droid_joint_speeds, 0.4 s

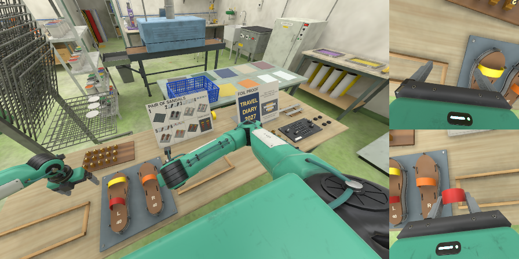R joints 60 26 -92 130 32 -99 94, 417 -34 943, 44 4 -90, 10 -99 1, 54. L joints 81 60 -106 103 -100 68 -133, 539 361 900, 0 0 -100, 3 -100 0, 105. Torso joints 731. Base. Head -23 46. Camera 130 -30 1523, 64 -27 -72, -39 -92 0

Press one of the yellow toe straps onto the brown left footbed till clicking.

[-0.12, -0.62, -0.19, -0.53, -0.41, -0.11, 0.25, 0.59, 0.00, 0.00, 0.00, 0.01, 0.00, 0.01, 0.01, 0.05, -0.002, 0.000, 0.000, 0.000, 0.00, 0.00]
